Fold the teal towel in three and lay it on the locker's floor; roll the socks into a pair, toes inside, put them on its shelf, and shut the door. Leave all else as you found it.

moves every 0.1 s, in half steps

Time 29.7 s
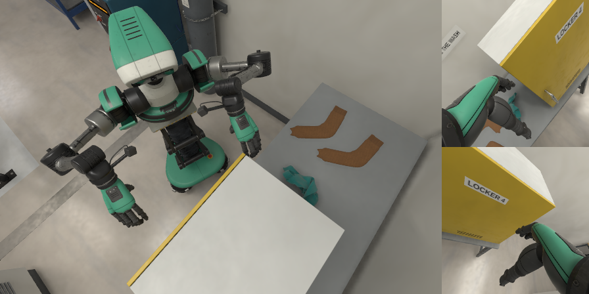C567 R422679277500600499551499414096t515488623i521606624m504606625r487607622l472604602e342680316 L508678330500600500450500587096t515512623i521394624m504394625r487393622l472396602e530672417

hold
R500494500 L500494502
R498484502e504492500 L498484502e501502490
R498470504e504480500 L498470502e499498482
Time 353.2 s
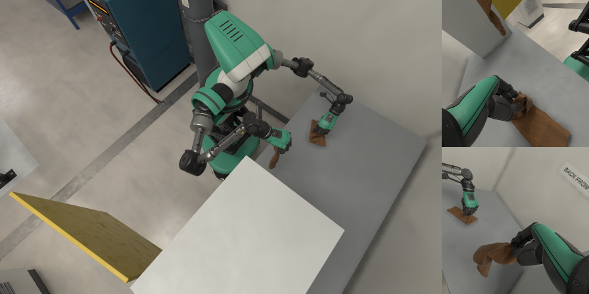C567 R552710343517598497597483484000t516550620i523559627m505554626r487548621l473549609e458720326 L625781398500600500564500577000t516458622i520441626m501445625r488450622l473449609e609751487

L467454434500492500500r500501500
L464466431500492500500t506462477
L462484429500492500500
L460504427500490500500e496498450
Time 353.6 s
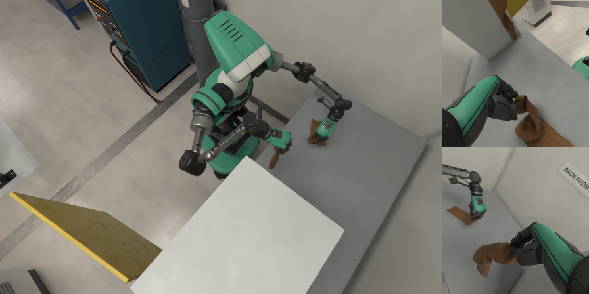C567 R552710343517598497597483484000t516550620i523559627m505554626r487548621l473549609e458720326 L617774382500600501559499581000t516458623i520441626m501445625r488451622l473449609e609750476

L458520427498490500500i499529486l500501500
L458528427498492498500
L462538433498492498500
L465546441
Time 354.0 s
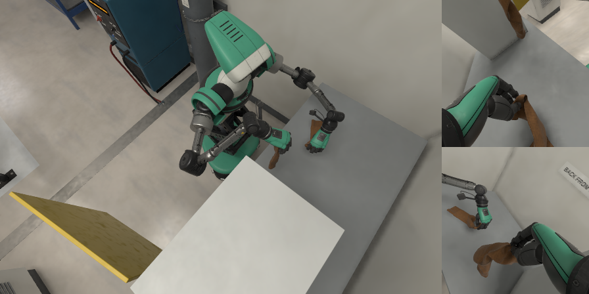C567 R552710343517598497597483484000t516550620i523559627m505554626r487548621l473549609e458720326 L610779369500600500555500584000t516458623i521441626m501445625r488451622l473450609e607751466

L468554448500494500500
L470552454
L473546460500496500500
L475538466
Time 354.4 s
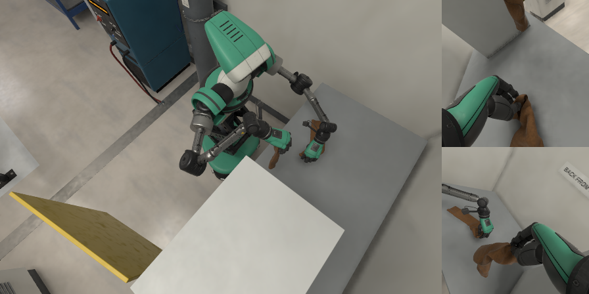C567 R552710343517598497597483484000t516550620i523559627m505554626r487548621l473549609e458720326 L603790358500600501552499585000t516458623i521441626m501445625r488451622l473450609e603755459

L480526476
L487516485
L494506495
hold
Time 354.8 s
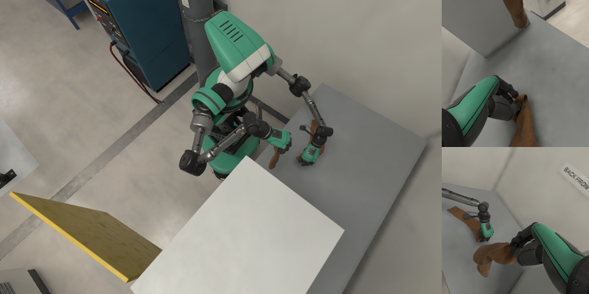C567 R552710343517598498597483484000t516550620i523559627m505554626r487548621l473549609e458720326 L600793356500600501552499586000t516458623i521441626m501445625r488451622l473450609e601756456

hold
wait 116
Lt504470484i498523490m503510495r500498500l499498500
Lt501489496i499511496m502503498r500493500l498493500
Lt499505501i499501499m502497500r500492500l500492500
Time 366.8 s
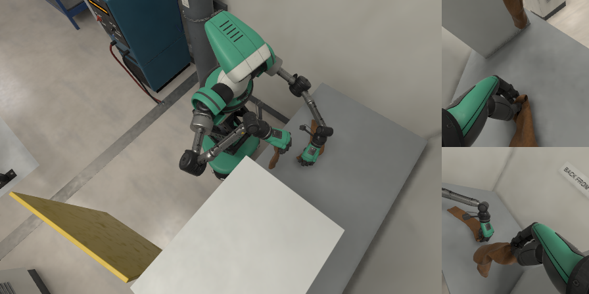C567 R552710343517598498597483484000t516550620i523559627m505554626r487548621l473549609e458720326 L600793356500600501552499586001t516459623i522442626m503444626r488447622l472446609e601756456

Lt498507502i498499499m502497500r500491500l500493500
Lt499508501i499499499m502497499r500495500l500495500
Lt499506501m501498500l500496500
Lt500502500
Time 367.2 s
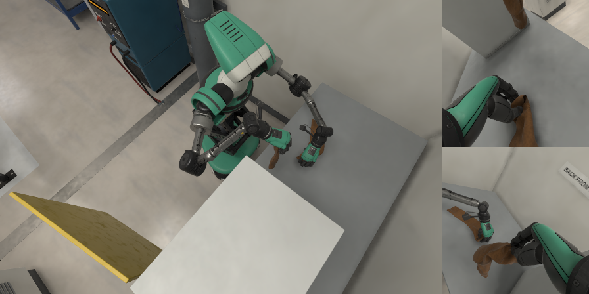C567 R552710343517598498597483484000t516550620i523559627m505554626r487548621l473549609e458720326 L600793356500600501552499586011t515466624i521441625m505441625r488441622l472439609e601756456

Lt500502500i500498500m499498500r500497500l501497500
L500498500t500502500i500496500m499497500r500496500l501496500
Ll500497500
hold
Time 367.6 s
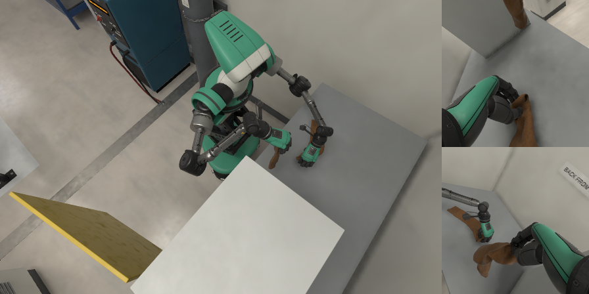C567 R552710343517598498597483484000t516550620i523559627m505554626r487548621l473549609e458720326 L600793356500600501552499586016t515468624i521438625m504438625r487437622l473435609e601756456

Lt500502500i500498500m500498500r500498500l500498500
Lt500504500i500496500m500496500r500496500l500496500
L500498500
hold
Lt500502500m500499500r500499500l500498500
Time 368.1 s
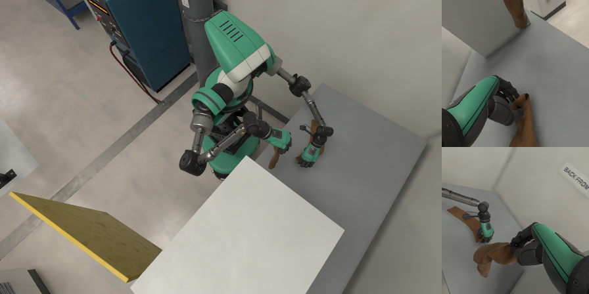C567 R552710343517598498597483484000t516550620i523559627m505554626r487548621l473549609e458720326 L600793356500600501552499586023t515472624i521434625m504434625r487433622l472431609e601756456

L500496500t500504500i500497500m500496500r500496500l500496500
L500492500t500502500i500499500m500498500r500498500l500498500
R500498500498506500500 L498482500t500506500i500494500m500494500r500494500l500495500
R500498500498510500500 L498470502t500502500i500498500m500499500r500499500l500499500
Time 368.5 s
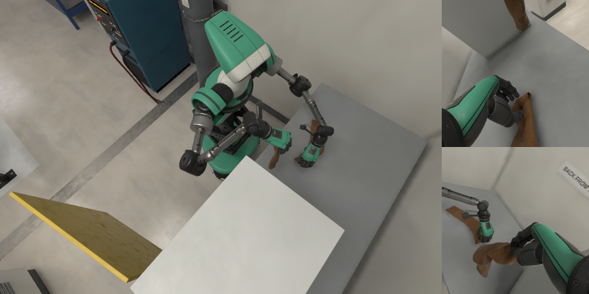C567 R552710343517598496597482481000t516550620i523559627m505554626r487548621l473549609e458720326 L600791355500600500552500586033t514477624i521429625m504429625r487428622l472427609e601756455

R502500504500516500500 L503458508t501506500i500494500m500494500r500494500l500494500
R503502510500522500500 L507452515498500500500t501502500i500499500m500499500r500499500l500498500
R509502517500528500500 L515450533498498500500t500506500i500494500m500494500r500494500l500494500e521482530
R514502525498532500500 L520452549498498502500t500502500i500499500m500499500r500499500l500499500
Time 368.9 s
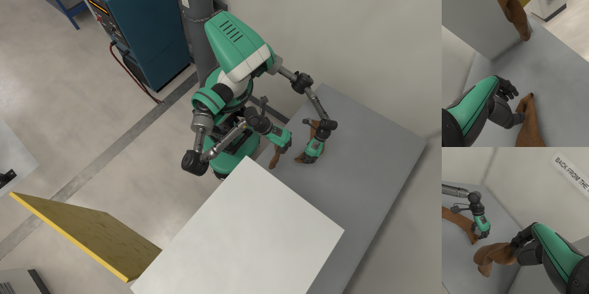C567 R553711345516598494592482466000t516550620i523559627m505554626r487548621l473549609e461719325 L602781360501600499551500586042t515481624i521425625m504424625r487424622l472422610e604753458

R519506531500536500500 L527454562498496502500t500506500i500494500m500494500r500494500l500494500
R519508537500538500500 L530456570498496502500t500502500i500499500m500499500r500499500l500499500
R521508538500540500500 L530458574498498502500t500504500i500496500m500496500r500496500l500496500
R525508542500538502500e569462509 L532460574496498502500t500501500i500499500m500499500r500499500l500499500
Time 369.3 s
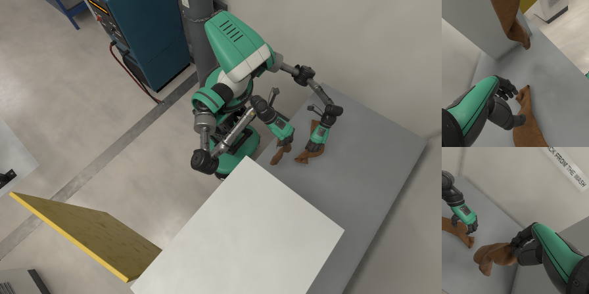C567 R557712351515598490582482445000t516550620i523559627m505554626r487548621l473549609e472715325 L607773372499600497549502587048t515485624i521422625m504422626r487421622l472419610e608751471

R532510550500538502500e570444516 L536468577498496502500t500503500i500497500m500497500r500497500l500497500
R539510557500540500500e570430526 L541476581498496502500t500502500l500499500e507492540
R545514567500540500500e579424536 L541486587500496502500t500502500i500498500l500499500e504494576
R552516570500538500500e584422549 L543492589498496502500m500499500r500499500l500499500
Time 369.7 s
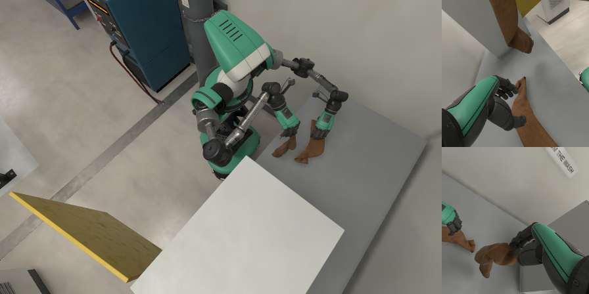C567 R564715362511598487564483425000t516550620i523559627m505554626r487548621l473549609e486702330 L615768388499600496547504588053t515487624i521419625m504419625r487419622l472416610e609750485

R554518574502538502500e585424561 L545494591498494502500t500501500i500499500
R552516574502538500500e582426574 L545490589t500501500i500499500m500499500r500499500
R550518572502540500500e579432584 L545492591500496500500t500501500
R552516572502540500500e574438592 L545490589500496500500t500501500i500499500m500499500r500499500l501499500
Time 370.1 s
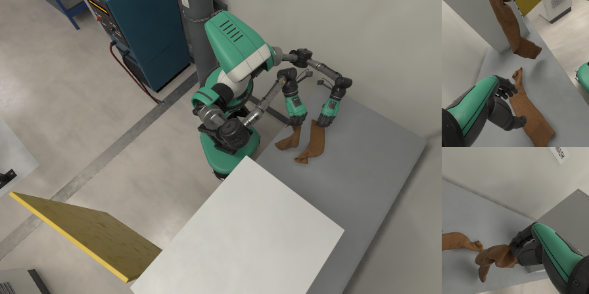C567 R575719376507599485541484410000t516550620i523559627m505555626r487548621l473549609e503687344 L625767406498600494544506589055t515488625i521418625m504418625r487418622l472415610e608747501

R552516572502538500500e570446603 L545492589500494502500t500501500
R552516572502538500500e563456607 L545492589500494502500
R550516568502536500500e559470608 L543494587
R547514564502534500500e556490600 L538492579500496500500
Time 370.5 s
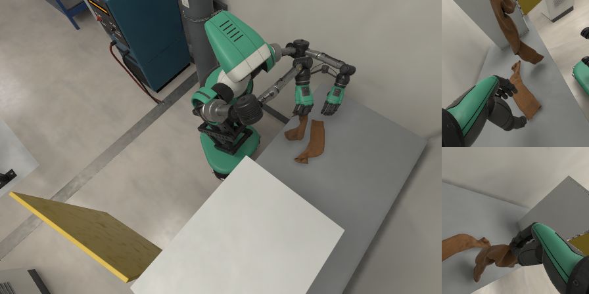C567 R585722391502599485516485402000t516550620i523559627m505555627r487548621l473549609e517678366 L634765424498600494541507591056t515489625i521418625m504417625r487417622l473414610e604743515

R536510549502526498500e542500577 L529494560
R523508534500518498500r500499500e527502556 L519496541500498502500
R511502515e510498529 L510498519
hold
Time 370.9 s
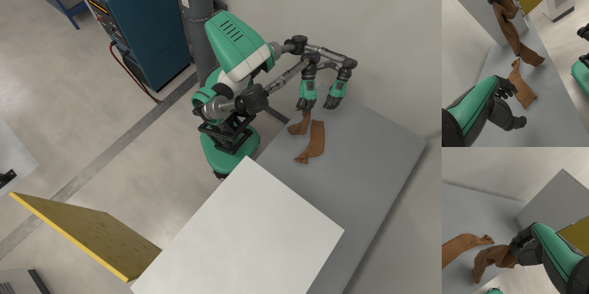C567 R591724399500599485502485401000t516550620i523559627m506555627r487547621l473549609e523678378 L638764434497600493539508592056t515489625i521418625m503417625r487417622l473414610e602740520

L500498500
hold
hold
hold
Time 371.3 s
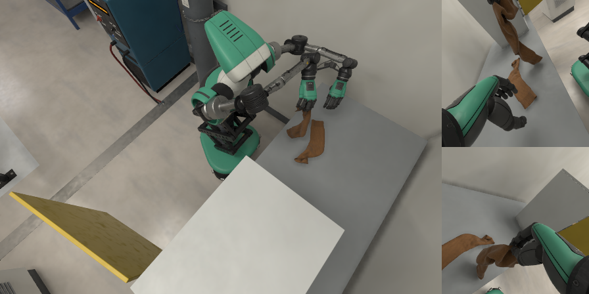C567 R591724399501599485502485401000t516550620i523559627m506555627r487547621l473549609e523678378 L638764434497600493539507592056t515489625i521418625m503417625r487417622l473414610e602740520

hold
R498500500
hold
hold
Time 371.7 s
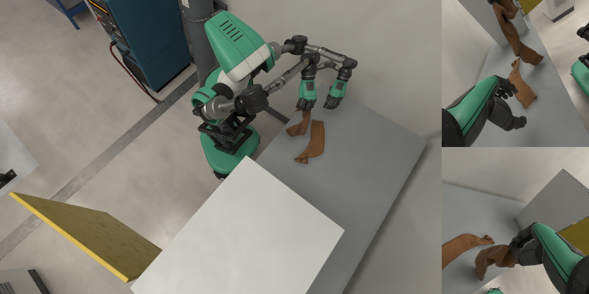C567 R591724399501599485502485401000t516550620i523559627m506555627r487547621l473549609e523678378 L638764434497600493539507592056t515489625i521418625m503417625r487417622l473414610e602740520

R500500500500502500500
hold
hold
hold
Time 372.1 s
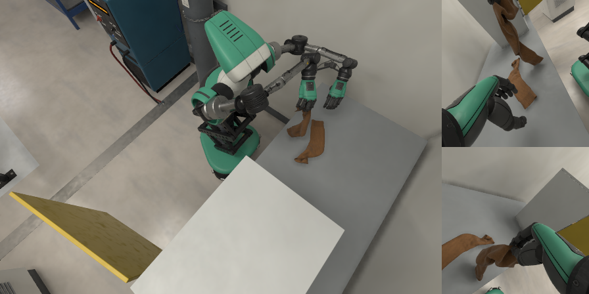C567 R591724399501599485501485401000t516550620i523559627m506555627r487547621l473549609e523678378 L638764434497600493540507592056t515489625i521418625m503417625r487417622l473414610e602740520

hold
hold
hold
hold
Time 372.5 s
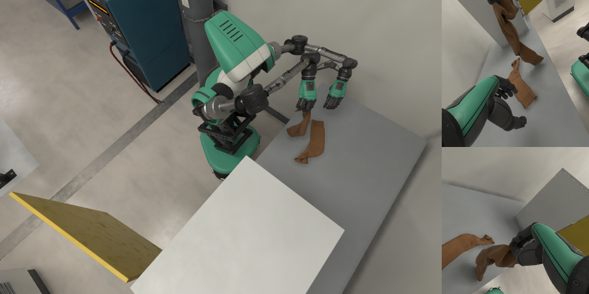C567 R591724399501599485501485401000t516550620i523559627m506555627r487547621l473549609e523678378 L638764434497600493540507592056t515489625i521418625m503417625r487417622l473414610e602740520

hold
hold
hold
hold
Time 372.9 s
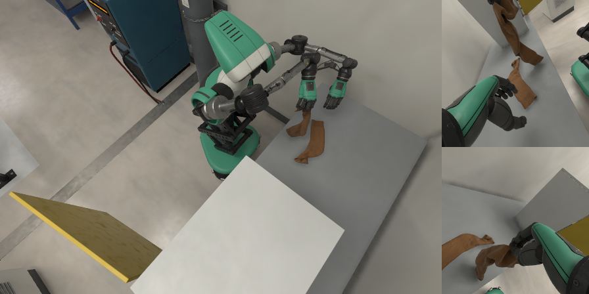C567 R591724399501599485501485401000t516550620i523559627m506555627r487547621l473549609e523678378 L638764434497600493540507592056t515489625i521418625m503417625r487417622l473414610e602740520

hold
hold
hold
hold
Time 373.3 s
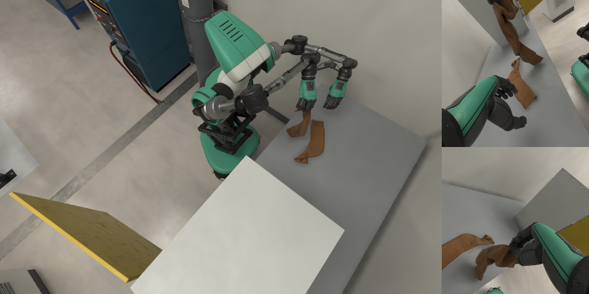C567 R591724399501599485501485401000t516550620i523559627m506555627r487547621l473549609e523678378 L638764434497600493540507592056t515489625i521418625m503417625r487417622l473414610e602740520

hold
hold
hold
hold
hold
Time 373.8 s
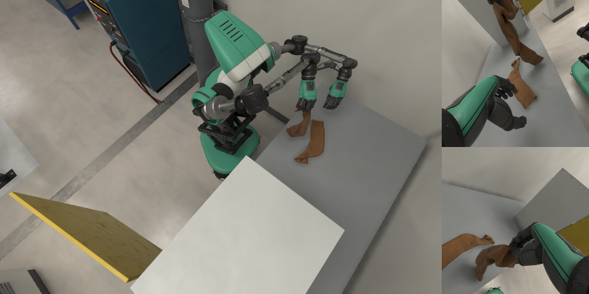C567 R591724399501599485501485401000t516550620i523559627m506555627r487547621l473549609e523678378 L638764434497600493540507592056t515489625i521418625m503417625r487417622l473414610e602740520

hold
hold
hold
R493506493502500500500 L494500496
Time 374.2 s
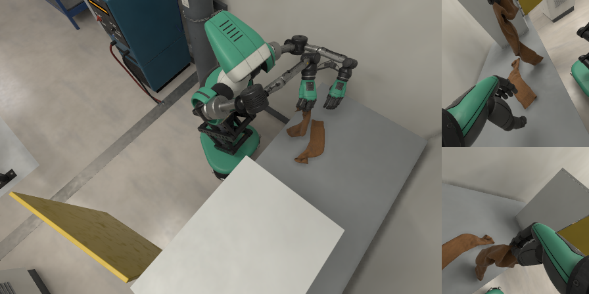C567 R591724399501599485501485401000t516550620i523559627m506555627r487547621l473549609e523678378 L638764434497600493540507592056t515489625i521418625m503417625r487417622l473414610e602740520

R487516483 L487502491
R475530468504502502500 L478502482500502498500
R466542457504504502500e478504450 L470502474502504498500
R460550447504506502500e466492453 L463502469502506498500
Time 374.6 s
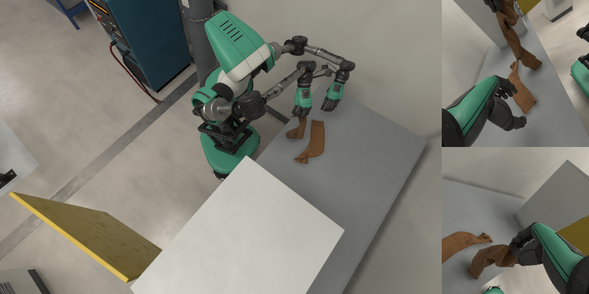C567 R587730393500599488500488401000t516550620i523559627m506555627r487547621l473549609e521679371 L635765431498600494541507591056t515489625i521418625m503417625r487417622l473414610e602740520

R457554443504506500500e457480461 L459502467502506500500
R455556443506506500500e453478466 L459502467502506500500
R455558445e461492459 L459504469502506500500
R457558445504504502500e468506454 L459504467502506500500
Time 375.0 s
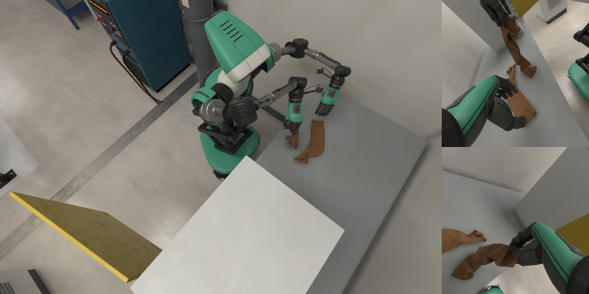C567 R578742382500600491497491400000t516550620i523559627m506555627r487547621l473549609e512676363 L626766424498600496545505589056t515489625i521418625m504417625r487417622l473414610e604742516

R459558445504504502500 L461502467
R459560445 L461504469502504500500
R459560445502502500500 L466502473502506498500
R459562445502502500500 L474502480
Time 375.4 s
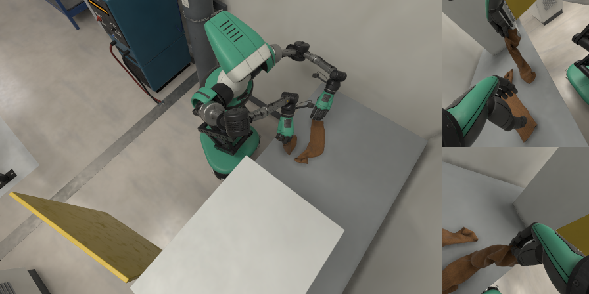C567 R570754371500600493495493400000t516550620i523559627m506555627r487547621l473549609e506679353 L619766418499600497548503588056t515489625i521418625m503417625r487417622l473414610e605745513

R460564447 L483500485
R460564449 L491500493
R462564451500498500500
R462564449
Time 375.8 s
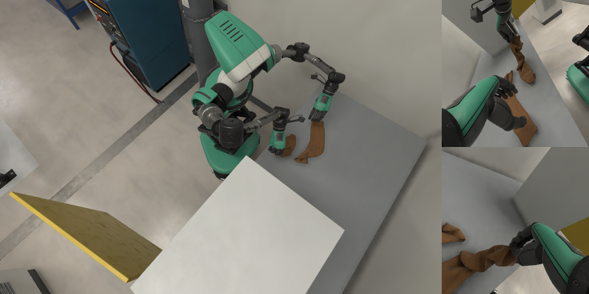C567 R561769359500600494496494400000t516550620i523559627m506555627r487547621l473549609e500685344 L617767416499600497548503588056t515489625i521418625m503417625r487417622l473414610e605745511

R462564449500496500500
R464562451500496500500e469536462
R466558455500494500500e464552457
R466554457500494500500e458564453
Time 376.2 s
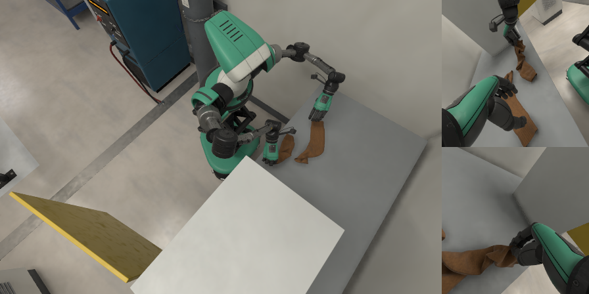C567 R554781349500600494499494400000t516550620i523559627m506555627r487547621l473549609e493692336 L617767416499600497548503588056t515489625i521418625m503417625r487417622l473414610e605745511

R467550459498492500500e450568454
R471542460498492500500e449562462
R473540466500492500500e453554470
R480530474500494500500e460540481
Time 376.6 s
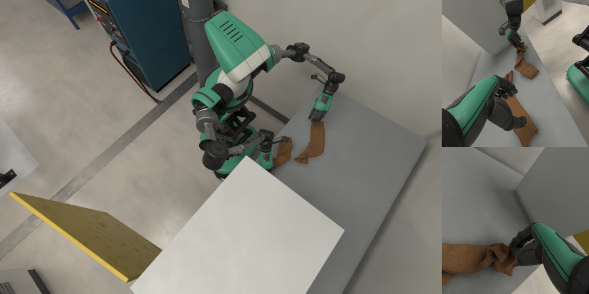C567 R548790341500600494505494400000t516550620i523559627m506555627r487547621l473549609e483705329 L617767416499600497548503588056t515489625i521418625m503417625r487417622l473414610e605745511

R487518483e473526488
R491510493
hold
hold
hold
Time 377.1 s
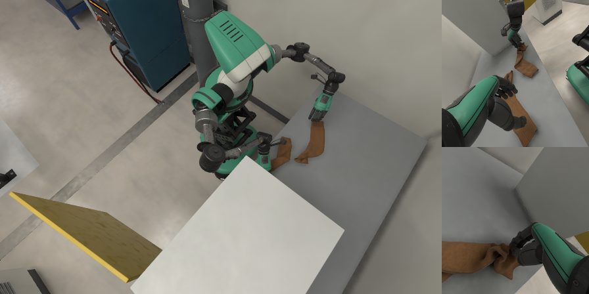C567 R547792340500600494506494400000t516550620i523559627m506555627r487547621l473549609e480709327 L617767416499600497548503588056t515489625i521418625m503417625r487417622l473414610e605745511

L487504493500498500500l500501500
L474510482500494500500t500499500i500501500m501500500
L453520468500490500500
L436528457500486500500r500501500
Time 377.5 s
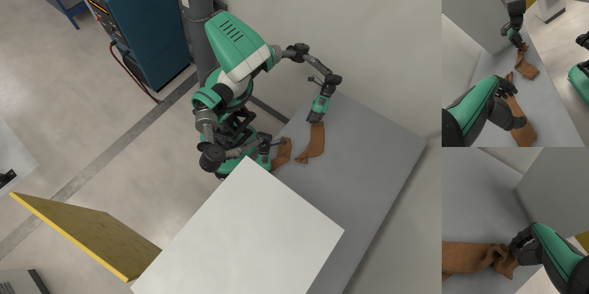C567 R547792340500600494506494400000t516550620i523559627m506555627r487547621l473549609e480709327 L612769413499600497545503589056t515489625i521418625m504417625r487417622l473415610e605747511

L422536448502482500500m500501500
L417536442502480500500
L415536441500480500500
L417536442500482500500
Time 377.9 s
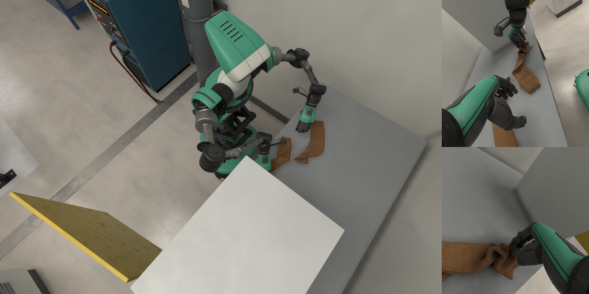C567 R547792340500600494506494400000t516550620i523559627m506555627r487547621l473549609e480709327 L598775403499600499534502594055t515488625i521418625m504418625r487418622l473415610e605752504

L428540450500484500500e499528460
L444542456498486500500
L463546467
R500500500 L478548476
